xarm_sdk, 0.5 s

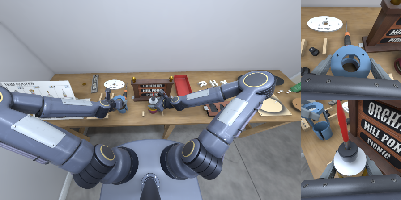R 436 -42 98, 45 62 -64, 81 -59 0, 65. L 449 197 128, 69 -13 -71, -18 -98 0, 91. Base. Head -3 56. Camera 44 -4 728, 55 -3 -83, -6 -100 0
right.set_servo_cartesian([435.8, -42.3, 97.7, 179.9, -49.9, 54.0])
right.set_gripper_position(500)
left.set_servo_cartesian([449.1, 197.1, 128.1, 180.0, -45.0, -10.6])
left.set_gripper_position(704)
base.move(0.0, 0.0, 0.0)
head.move(-3.2, 56.3)

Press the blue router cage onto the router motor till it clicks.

right.set_servo_cartesian([432.5, -42.8, 100.2, 180.0, -50.2, 73.9])
right.set_gripper_position(422)
left.set_servo_cartesian([448.1, 163.9, 197.2, 179.9, -45.0, -23.6])
left.set_gripper_position(627)
base.move(0.0, 0.1, 0.0)
